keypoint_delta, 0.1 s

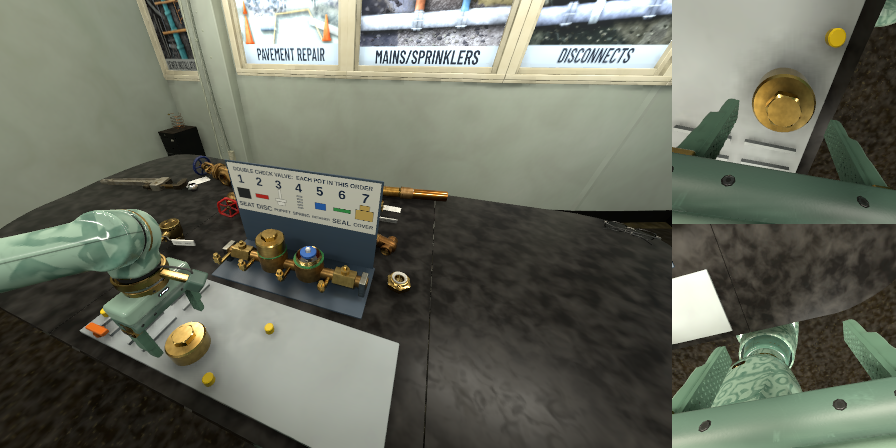R 304 92 93, 1 100 0, 94 0 -35, 110. L -295 413 246, 0 100 -1, -31 -1 -95, 85. Base. Head 6 36. Camera 499, 0 59 81, 100 0 0

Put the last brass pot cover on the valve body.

R500500500 L498520500500499500500500500 B500500500
